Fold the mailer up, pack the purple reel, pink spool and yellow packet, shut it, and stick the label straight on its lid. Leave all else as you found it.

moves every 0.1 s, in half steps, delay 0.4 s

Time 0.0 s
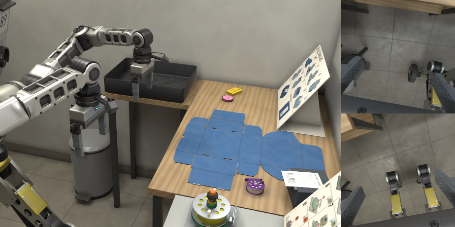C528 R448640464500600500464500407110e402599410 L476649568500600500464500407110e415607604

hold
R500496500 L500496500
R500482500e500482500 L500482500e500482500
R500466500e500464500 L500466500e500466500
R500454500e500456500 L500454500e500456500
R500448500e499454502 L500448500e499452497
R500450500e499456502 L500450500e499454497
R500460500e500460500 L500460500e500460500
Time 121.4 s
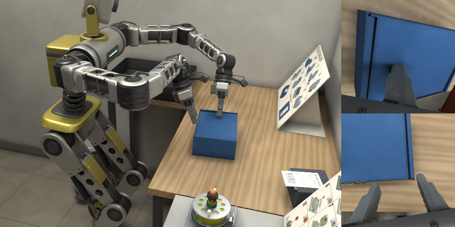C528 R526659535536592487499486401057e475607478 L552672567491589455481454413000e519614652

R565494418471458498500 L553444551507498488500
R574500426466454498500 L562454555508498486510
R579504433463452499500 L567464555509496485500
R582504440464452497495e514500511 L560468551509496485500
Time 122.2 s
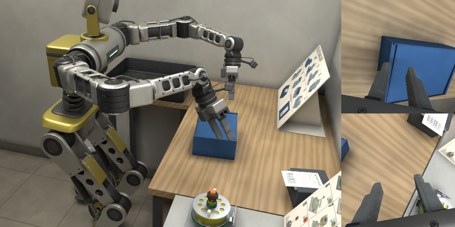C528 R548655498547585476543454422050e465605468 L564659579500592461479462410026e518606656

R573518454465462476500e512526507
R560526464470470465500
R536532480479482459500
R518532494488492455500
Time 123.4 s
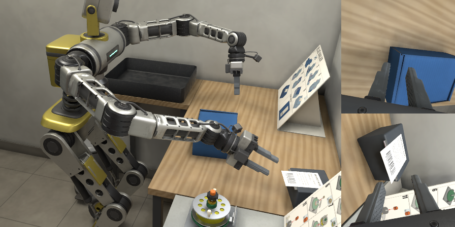C528 R582664475589538475539408496042e466622470 L571655584505593464478466409026e518605656

R549532497502494497500
R540520496501496494500
R532514498500498493500
R522510499499500494500
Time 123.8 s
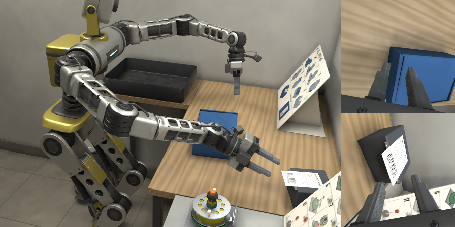C528 R585667475589538476538408496042e469624472 L571655584506593464478466409026e518605656

R510504499
hold
hold
R500500500500500500460
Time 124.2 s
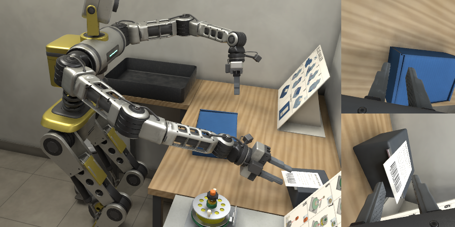C528 R594673474592535480535406496042e475630481 L571655584506593464478466409026e518605656

R500500500500500500460
R500500500500500500473
hold
R500502500
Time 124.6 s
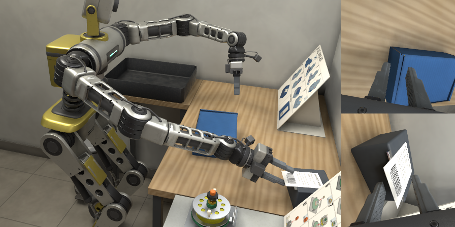C528 R595673474592534480534406497042e476632483 L571655584505593464478466409026e518605656

R500498500500500504500
R499492502500500507500
R499482502500500507500
R497476501501500506500
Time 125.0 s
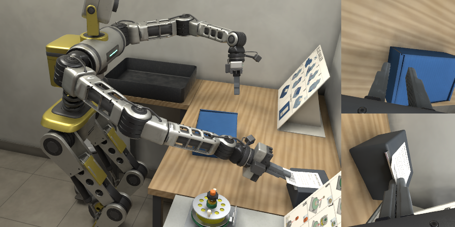C528 R595672474592533479534406497000e476631483 L571655584506593464478466409026e518605656

R495470497
R491468499
R487462502499500497500
R477456507499500490500
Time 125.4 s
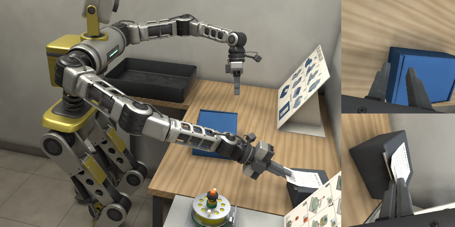C528 R595671474591537480537407497000e477627482 L571655584505593464478466409026e518605656

R461442518498502480500
R444442534498502480500
R432462552499502486500e451504461
R427486565499504490500e463506472
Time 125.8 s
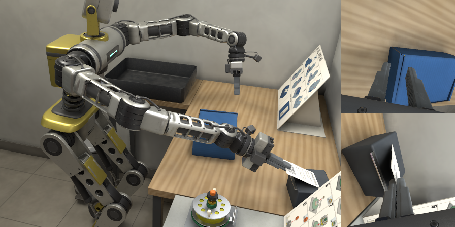C528 R594664474590538480538408496000e475622478 L571655584505593464478466409026e518605656

R425500569499504494500e471512482
R425504569499504497500e478510486
R424502570499506497500 Le501496498
R424504570499506497500
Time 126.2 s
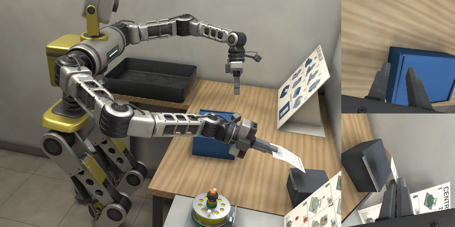C528 R581652481594526478526403497000e464623468 L571655584505593464478466409026e518605656

R424502570499504497500
R427504572499504497500
R433504578499504497500
R442504586499504497500
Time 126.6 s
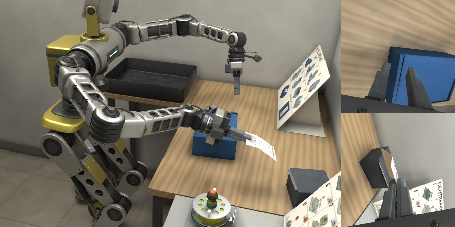C528 R564652496594522474522403497000e459625465 L571655584505593464478466409026e518605656

R454502594500502496500e552526549
R467502599499500494500
R477500601498500496500
R482502602498502496500
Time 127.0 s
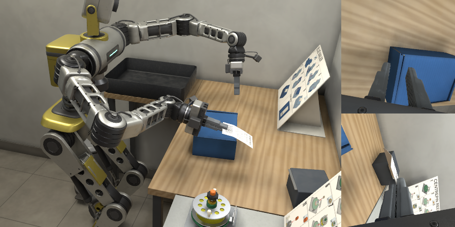C528 R550652510594520472520402496000e460630467 L571655584505593464478466409026e518604656

R484500598499500494500
R486500580e539516571
R493500542501500498500
hold
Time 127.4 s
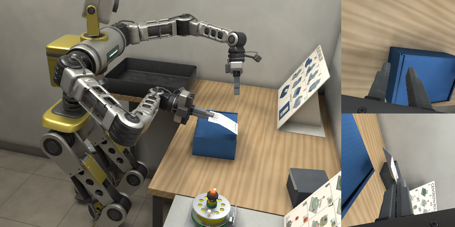C528 R541652531594517471517401497000e472636480 L571655584505593464478466409026e518605656

hold
hold
R503514499 L495504474510498495500
R507528497 L489508449518496490500
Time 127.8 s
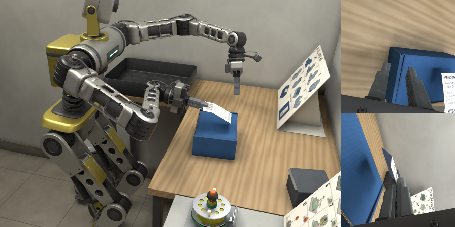C528 R537652550594514470514401497000e480640494 L571655584505593464478466409026e518605656

R508536495500500504500 L486508435520494487500
R508536498500500507500 L486508439521494485500e509476433
R504532500501500506500 L486508439522496488500e504474425
R500528500501500506500 L487508438522496488500
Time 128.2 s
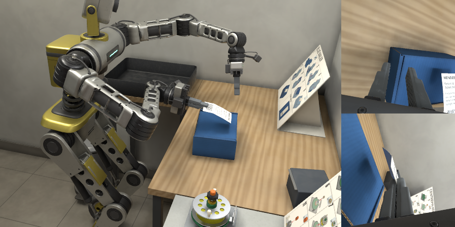C528 R538653550594514470514401497000e480641494 L570656582507594467478469407026e518604654

R497524501502498508500 L485514437519494488500
R496522502502498508500 L482520437515496491500
R494522501502500508500 L483528440509498494500
R494520501501500510500 L483534440
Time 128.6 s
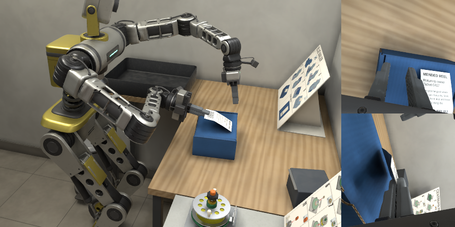C528 R539661549594517470517401497000e479644495 L567657568517597483479487403026e520599639

R496512500 L484534446501500498500
L488532455
R500500500 L492532474
L497530493e499512490
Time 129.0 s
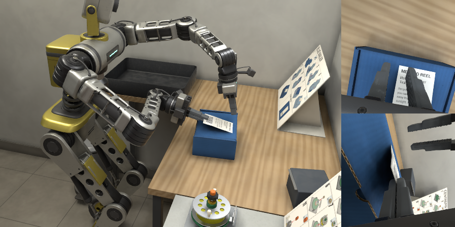C528 R539665550593522471522402496000e478646495 L564661556524597494482499402026e519600622

L500522500e499504497
R500498500500500500514 L500512500
hold
hold
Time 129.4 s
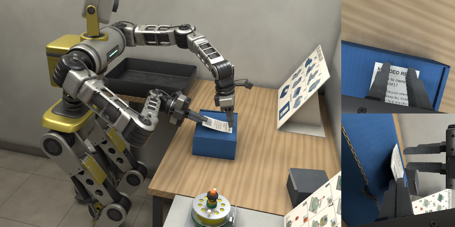C528 R538668549592526471525403495000e477646494 L561668545525597496482500402026e517605613

hold
R496500502
R478496505
R458492507502498501500e498500499
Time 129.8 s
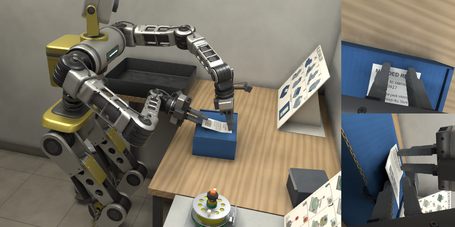C528 R538668549592525471525403496014e477646494 L561671545526597495482500402026e517605612

R447494510501482506500e490492475 L500508500
R445504509499466509500e476484448
R462522505498458511500e466478437
R483540504501460510500e463476437
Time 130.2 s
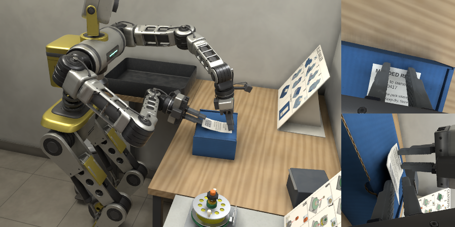C528 R534667550592526471525403495014e477646495 L561671545526597495482500402026e517605612

R502548501500476507500
R511546497501492503500 L497508501
R511530497 L486510503
L470510507
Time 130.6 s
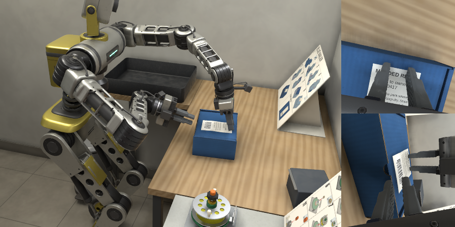C528 R525669552595532495532405503014e473643485 L561671545526597495482500402026e517605612

L454510509
L447512510
R504502498 L445510509
L444512510
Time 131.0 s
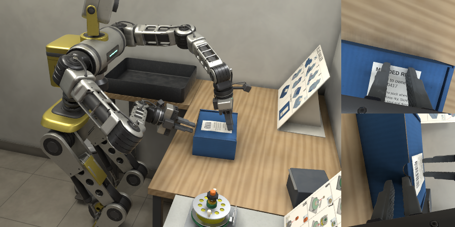C528 R526677552594533502533406505014e469643481 L559671545526596495482500402026e518605613

L444512510e501486514
L446510511
L448510508
L457510509
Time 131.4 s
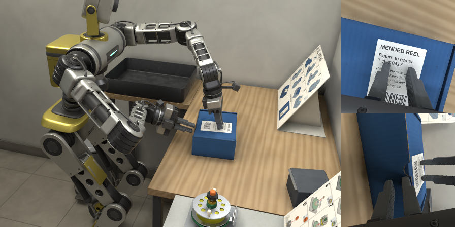C528 R526677552594533502533406505014e469643481 L550672547527596495482500402026e519602618

L471510505
R500496500501500503512 L487504506502500504504
R487474502501500510500 L498470515501500506500
R476450501503500518518 L509434531501500506515
